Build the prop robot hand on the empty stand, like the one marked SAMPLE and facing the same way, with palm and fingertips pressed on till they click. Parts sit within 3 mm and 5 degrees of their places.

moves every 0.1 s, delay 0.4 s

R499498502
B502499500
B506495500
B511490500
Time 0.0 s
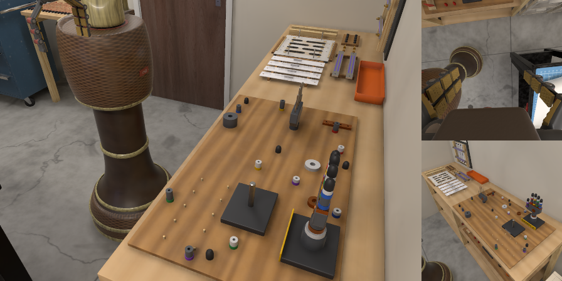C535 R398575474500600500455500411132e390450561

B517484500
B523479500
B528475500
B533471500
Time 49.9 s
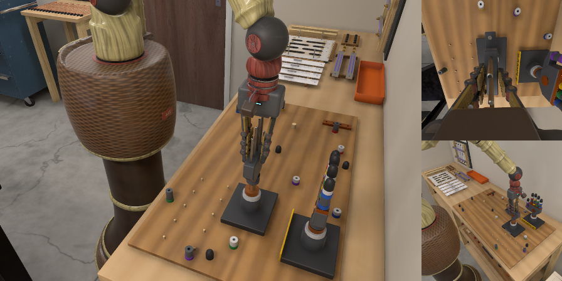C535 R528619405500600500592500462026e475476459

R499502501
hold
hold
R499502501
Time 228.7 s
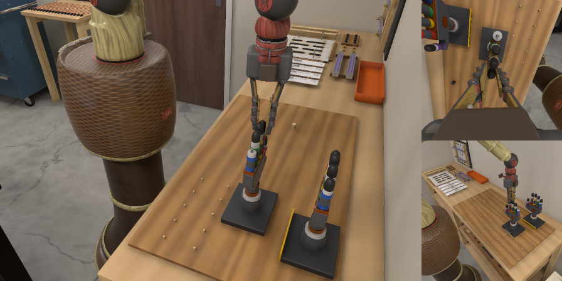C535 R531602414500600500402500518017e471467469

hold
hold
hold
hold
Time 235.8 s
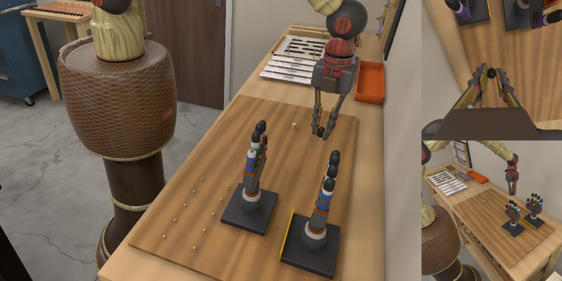C535 R572614428501600500415501552018e497486471

R460467476
R458472474500501501500
R457479471500502501500
R455486469500502501500
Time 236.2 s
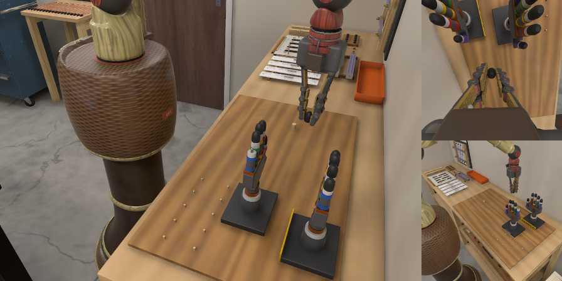C535 R558598420501600500416501554018e485474471

R455497469
R456507470500501500500
R463517475
R472520482
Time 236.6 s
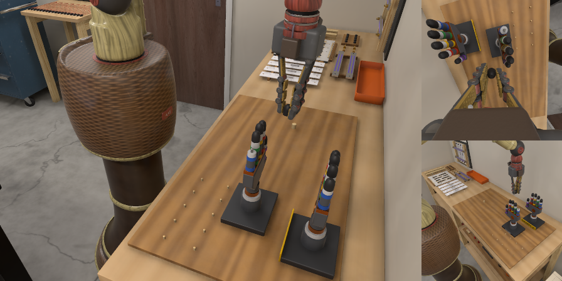C535 R542588409501600500417500555018e474467469

R485519493
R495513501499501501500
R500506505
hold
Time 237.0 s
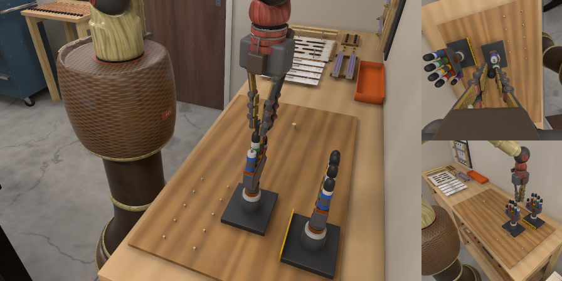C535 R526592397501600501417500556018e467466463

hold
hold
hold
hold
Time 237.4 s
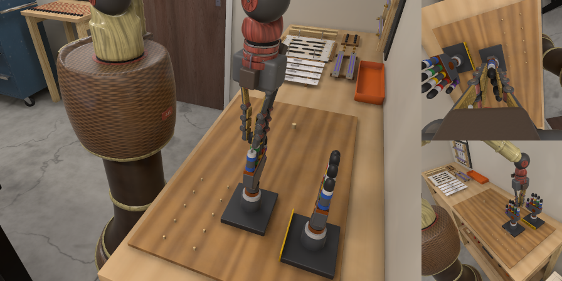C535 R524597396500600500418500557018e467468461

R500498502
R501498503
hold
hold
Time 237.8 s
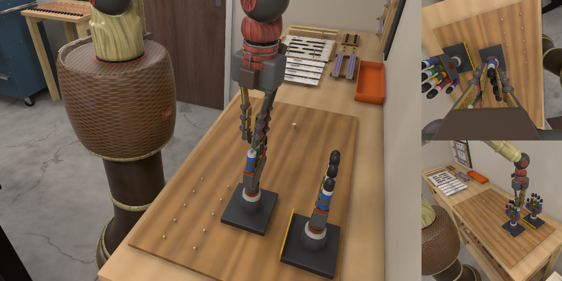C535 R523597396500600500418500557018e467468461

hold
R499503502500500500490
R499508502
R499510502
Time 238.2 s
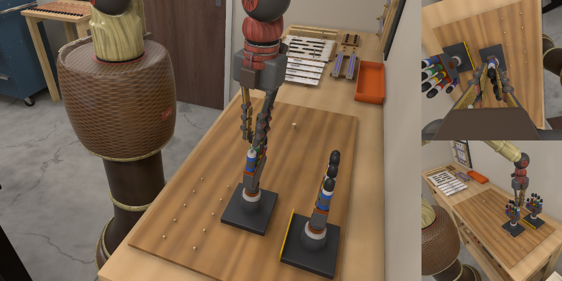C535 R524597396500600500418500557018e467468461

R499508501
R499505502
R499504502
R499503502
R499504501
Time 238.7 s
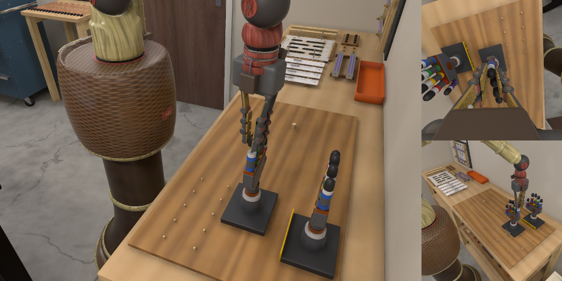C535 R524600396500600500418500557018e468470460

hold
R499503502
hold
hold
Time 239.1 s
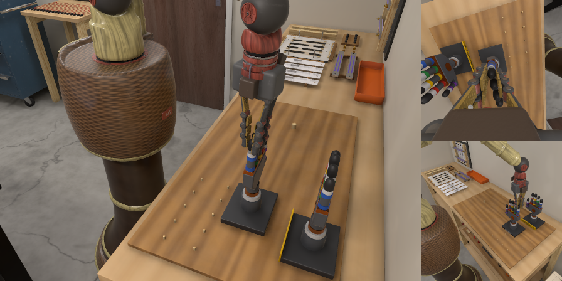C535 R524603396500600500418500557017e469470460

R499506502
R499510502
R499512501
R499513501
R499513501500500500500
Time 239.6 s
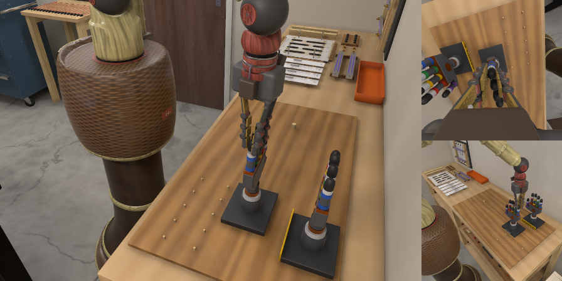C535 R524603396500600500418500557017e469471459

hold
hold
R499505501
R499501501
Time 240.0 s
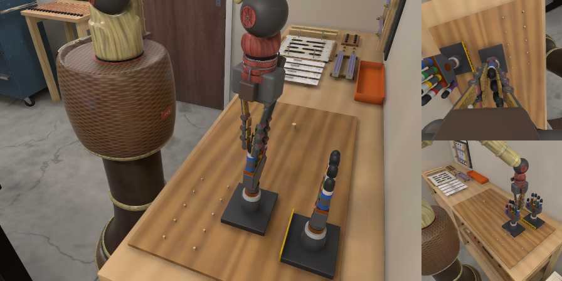C535 R524605396500600500418500557017e470472458

R499499501
R499497501
hold
R499496501
hold
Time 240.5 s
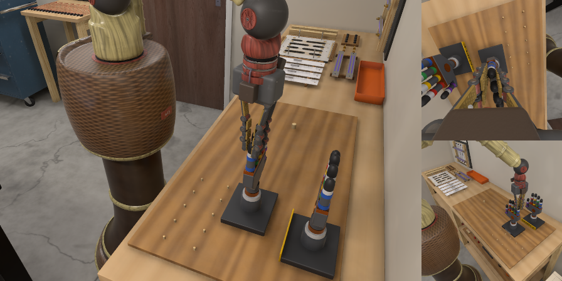C535 R524605396500600500418500557017e470472458

hold
R499496501500500500512
hold
hold
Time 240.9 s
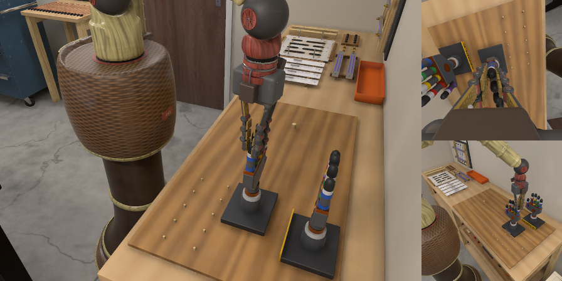C535 R524605396500600500418500557017e469472459

hold
hold
hold
hold
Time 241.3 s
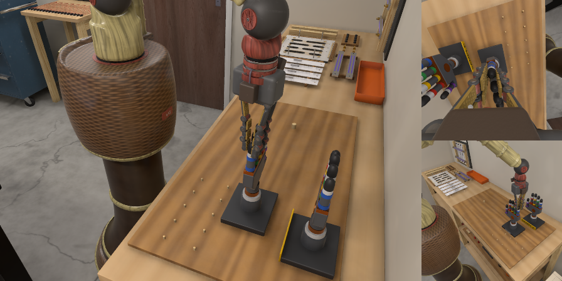C535 R524605396500600500418500557018e469471459

hold
hold
hold
hold
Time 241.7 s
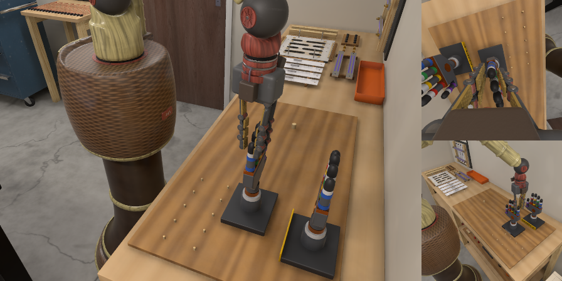C535 R524604396500600500418500557029e469471459

hold
R499499502
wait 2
R499498502
hold
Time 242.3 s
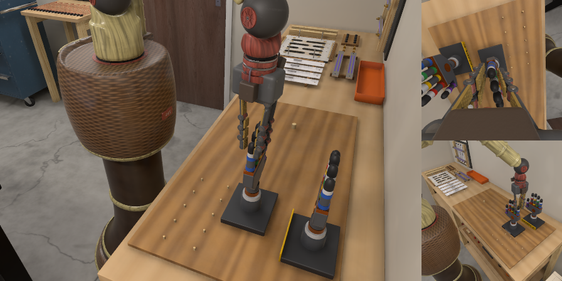C535 R524604396500600500418500557029e469471459

R499496502
R499488502
R499478502
R498466503
R495458507499500499540
R487457516499500499540
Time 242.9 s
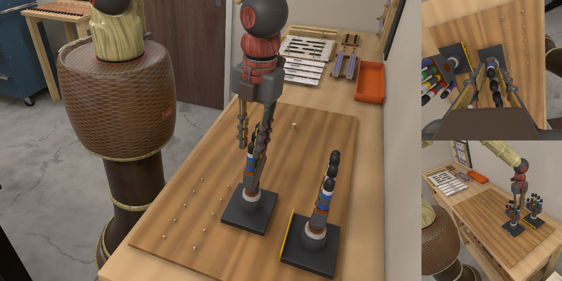C535 R524604397500600500418500557029e469471459

R477463527500500500540
R471471534501500501540
R469479537501500501540
R468487539501500501537
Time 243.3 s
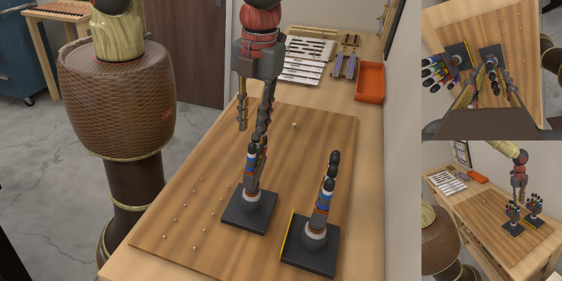C535 R522590398501600499418501557029e465465464

R467493539
R470498535
R474502530
R482503521
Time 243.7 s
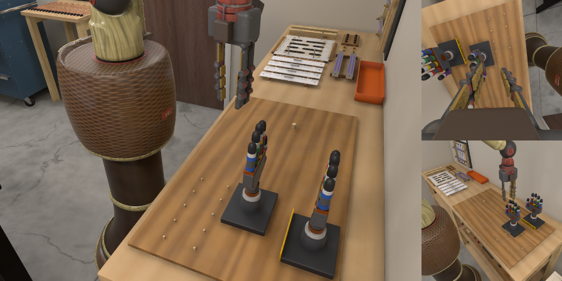C535 R510580411501600499418501557044e454455477

R489502513
R495501506
hold
hold
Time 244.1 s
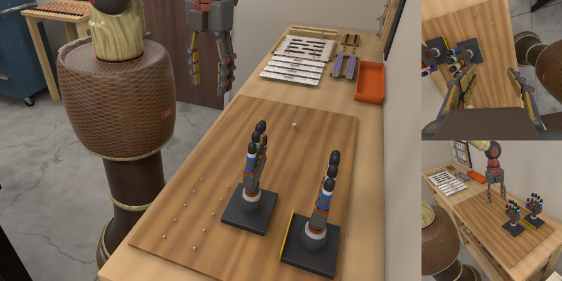C535 R499580425500600499418501557070e444450488

hold
hold
hold
R499498500
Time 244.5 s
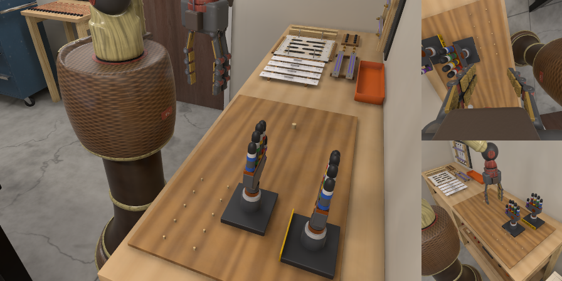C535 R497581427500600500418500557070e442449490

hold
hold
hold
hold
R498498501
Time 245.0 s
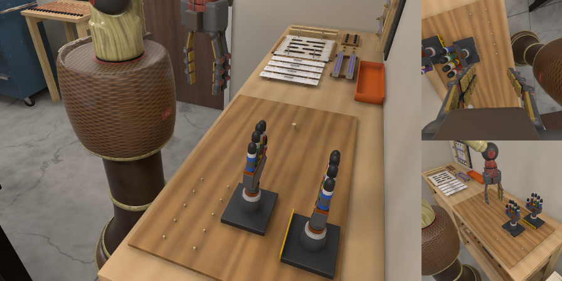C535 R497580427500600500418500557070e442449490

hold
hold
hold
hold
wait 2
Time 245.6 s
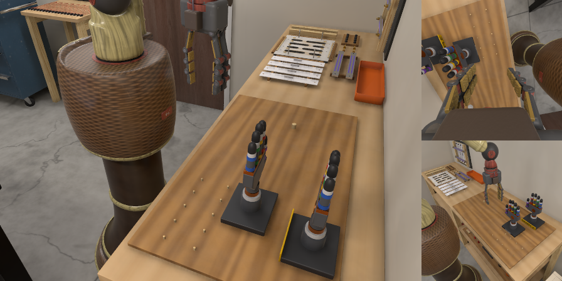C535 R497580427500600500418500557070e442449490

hold
hold
hold
hold
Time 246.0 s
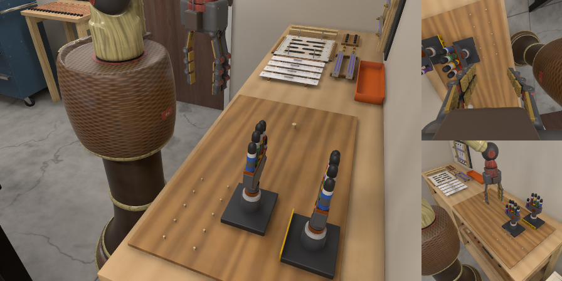C535 R497580427500600500418500557070e442449490

hold
hold
hold
hold
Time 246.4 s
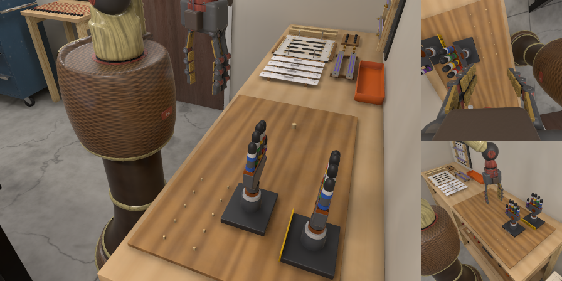C535 R497580427500600500418500557070e442449490

done
